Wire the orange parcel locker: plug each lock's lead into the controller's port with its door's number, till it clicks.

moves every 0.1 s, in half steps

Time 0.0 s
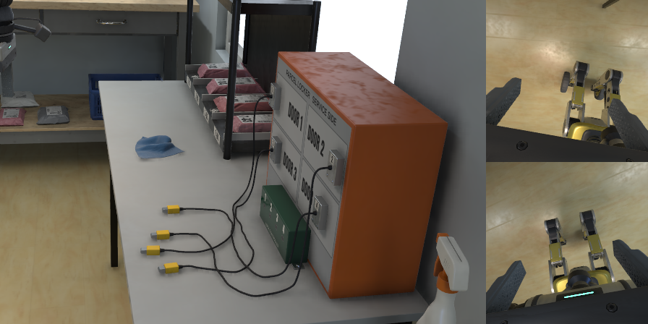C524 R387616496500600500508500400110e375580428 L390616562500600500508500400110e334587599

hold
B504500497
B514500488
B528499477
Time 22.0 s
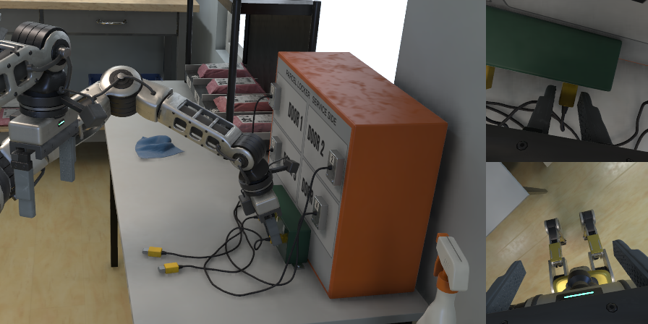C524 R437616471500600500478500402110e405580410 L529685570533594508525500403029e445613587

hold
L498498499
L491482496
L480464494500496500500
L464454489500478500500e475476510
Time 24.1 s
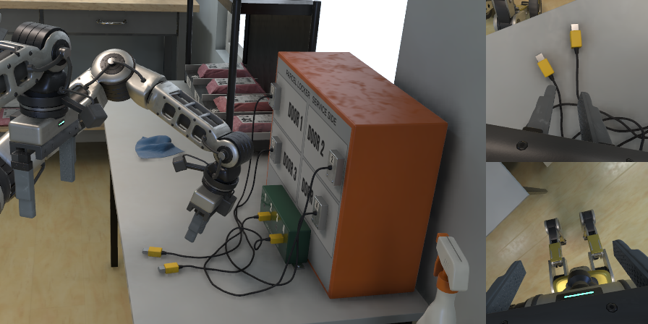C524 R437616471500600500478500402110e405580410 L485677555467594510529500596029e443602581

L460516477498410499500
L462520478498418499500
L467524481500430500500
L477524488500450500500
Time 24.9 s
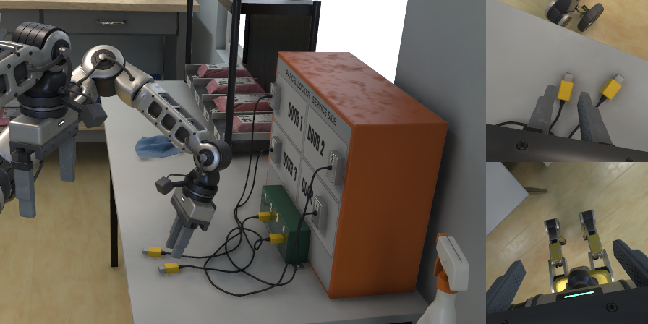C524 R437616471500600500478500402110e405580410 L476684550468594488463500593029e436603588

hold
L500502500
L500518500
L500534500500498500500
L500538500
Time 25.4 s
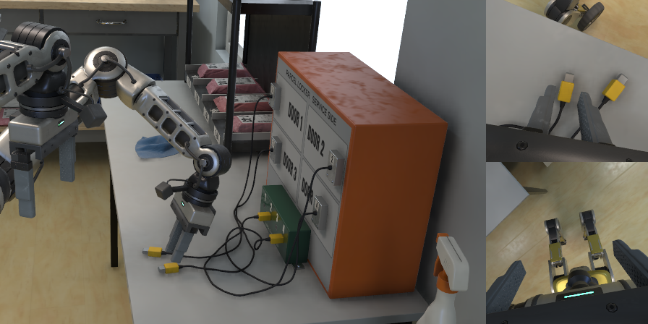C524 R437616471500600500478500402110e405580410 L476687550468594488463500593029e437604588

L500536500
L500526500
L500518500
hold
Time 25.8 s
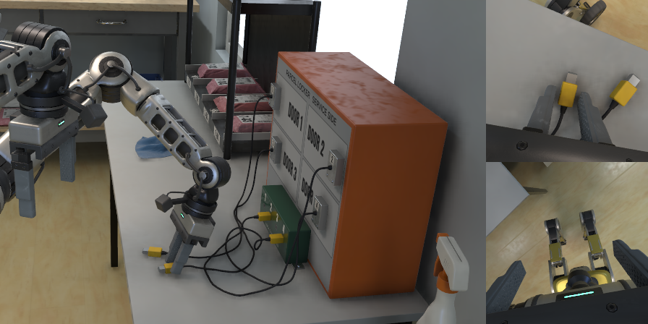C524 R437616471500600500478500402110e405580410 L476694550468594487462500593029e439606587

hold
L500500500
hold
L498500499500500500471
hold
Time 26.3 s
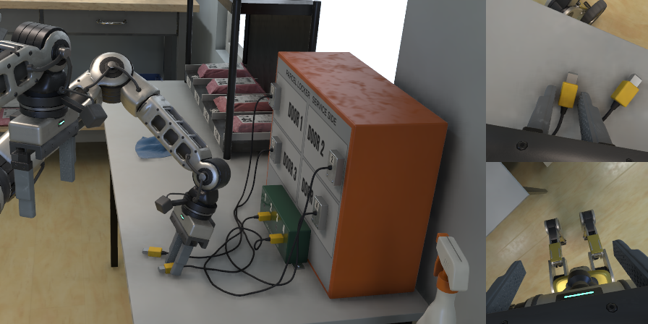C524 R437616471500600500478500402110e405580410 L476694550468594487462500593029e439606587

L500500500
hold
hold
hold
L502478504
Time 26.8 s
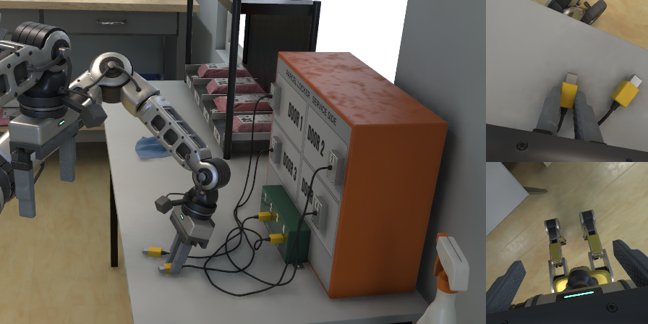C524 R437616471500600500478500402110e405580410 L476694550468594487462500593017e439606587

L507454507500506500500
L516444515500530500500
L526446526500558500500
L533458533500578500500
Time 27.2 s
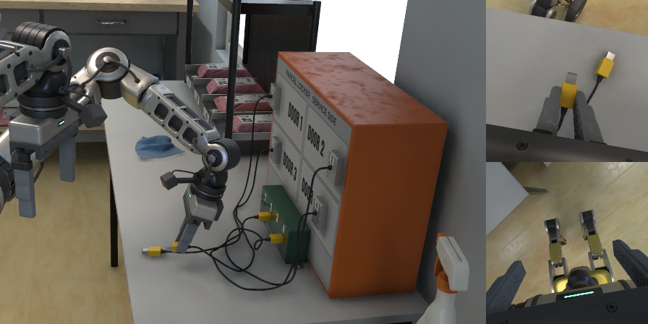C524 R437616471500600500478500402110e405580410 L480682554466594497491500600017e438603586

L534470536500588500500
L533480533500592500500
L533486533500594500500
L533492531500594500500e506504499
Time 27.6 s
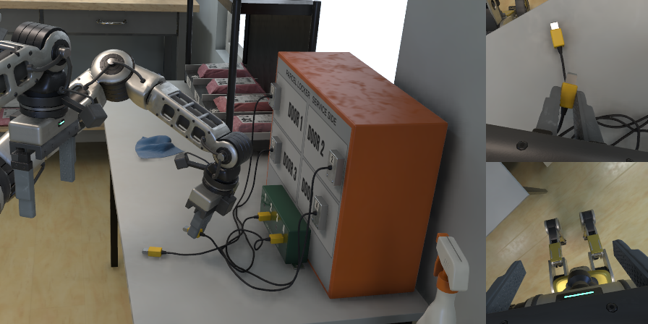C524 R437616471500600500478500402110e405580410 L487678562472594519556500583017e442603582

L531494529500594500500e500506507
L530496527500594500500e492504512
L533496523501594498500e487504516
L533498523500594500500
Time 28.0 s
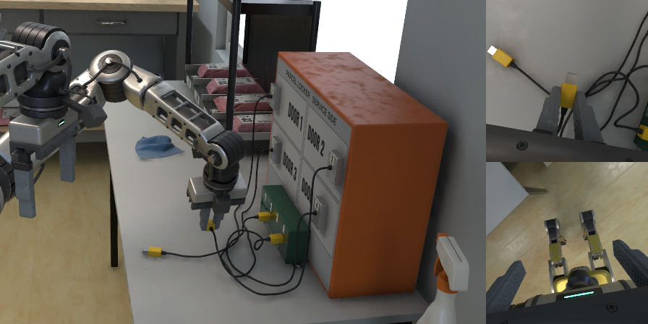C524 R437616471500600500478500402110e405580410 L493677567488594532594500535017e441604585

L533498523500594500500
L534500522500594500500
L535502520500594500500
L535502520500594500500
